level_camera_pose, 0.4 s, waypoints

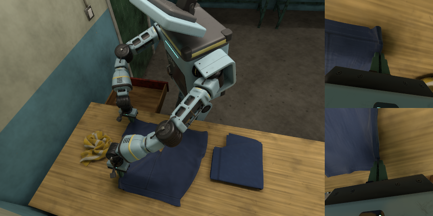R -310 1043 678, 1 100 0, -96 1 27, 3. L -338 1048 317, -8 97 -25, -96 -1 27, 3. Base. Camera 1893, -8 80 59, 100 10 0
R423761419501600500404501527003 L416762329492597475404499527003 B500500500

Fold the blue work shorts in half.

R423761420501600500404501527001 L416762329493597475404499527002
